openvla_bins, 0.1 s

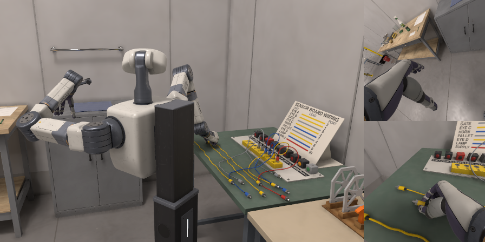R 171 134 1980, -17 58 80, 96 -8 26, 2, tips 17 35 124, 16 60 125, 7 44 72, -10 40 64, -21 40 58. L -592 -34 1612, 0 96 29, 80 17 -57, 96, tips 15 12 123, 21 -106 124, 4 -106 125, -13 -107 122, -28 -104 102. Base. Camera 710, 0 -96 -29

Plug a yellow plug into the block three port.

128 128 128 128 128 128 0 128 128 128 128 128 128 128 128 127 128 128 127 128 128 128 128 128 128 128 128 128 255 128 128 128 128 128 128 128 128 128 128 128 128 128 128 128 128 128 128
